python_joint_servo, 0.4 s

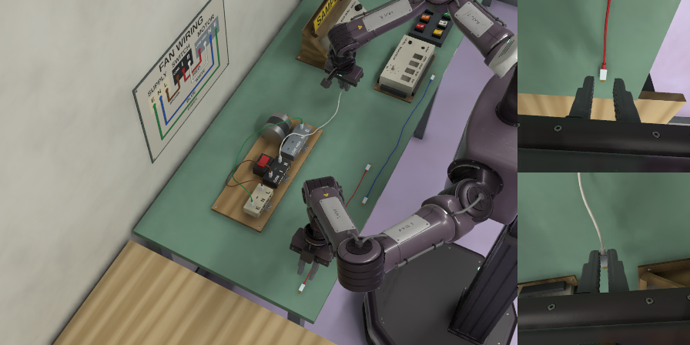R joints 104 27 -127 79 -74 10 -124, 549 -257 63, -2 -24 -97, 99 -11 1, 8. L joints 115 64 -136 120 -80 -14 -127, 371 382 56, 0 34 -94, -100 1 1, 22. Torso joints 701. Base. Camera 87 1097 1667, 28 -48 -83, -88 -48 -2
right.servo_j([1.817, 0.470, -2.209, 1.382, -1.298, 0.168, -2.164])
right.gripper.move(0.008)
left.servo_j([2.008, 1.110, -2.374, 2.095, -1.400, -0.244, -2.216])
left.gripper.move(0.022)
torso.move(0.701)
base.move(0.000, 0.000, 0.000)

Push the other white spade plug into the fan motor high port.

right.servo_j([1.797, 0.683, -1.993, 1.555, -1.186, 0.198, -1.803])
right.gripper.move(0.005)
left.servo_j([2.007, 1.110, -2.374, 2.094, -1.399, -0.244, -2.217])
